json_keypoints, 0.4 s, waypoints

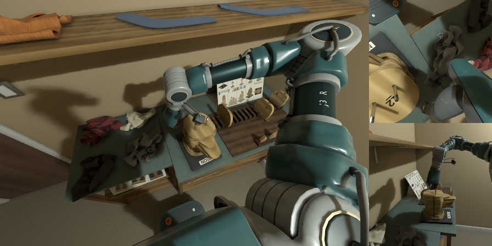R 437 -135 302, 38 -55 -74, -10 77 -63, 25, tips 15 27 125, 24 67 126, 7 67 126, -10 40 66, -21 39 60. Base. Head -20 53. Camera 123 -28 719, 56 -20 -80, -34 -94 0
{"arm": {"points": [391.0, -68.5, 390.8, 439.3, -152.2, 316.1, 434.9, -117.0, 287.6], "thumb": [14.8, 26.6, 124.5], "index": [23.9, 67.2, 125.6], "middle": [6.6, 67.0, 125.7], "ring": [-9.8, 40.1, 65.9], "little": [-21.3, 39.0, 59.5]}, "base": [0.0, 0.0, 0.000], "head": [-0.351, 0.930]}

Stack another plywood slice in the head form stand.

{"arm": {"points": [429.6, -250.5, 433.6, 477.1, -306.6, 336.1, 474.5, -263.8, 320.8], "thumb": [15.0, 26.1, 124.5], "index": [23.9, 67.1, 125.6], "ring": [-9.8, 40.1, 66.0], "little": [-21.1, 39.0, 59.6]}, "base": [-0.1, -0.1, 0.000], "head": [-0.350, 0.929]}
